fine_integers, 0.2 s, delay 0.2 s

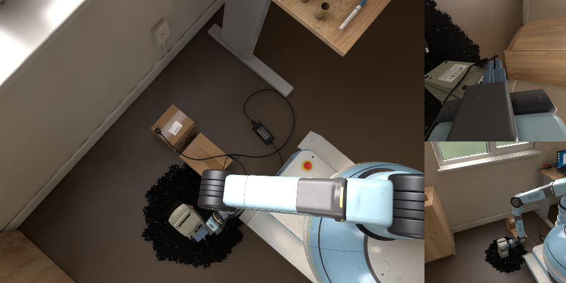R 430 444 209, 8 91 -42, 3 42 91, 3. Camera 538 281 1764, 7 -12 -99, -76 -65 2
43013,44396,20901,1055,26034,16690,348

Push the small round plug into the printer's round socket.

44220,45687,22064,1055,26020,16717,30
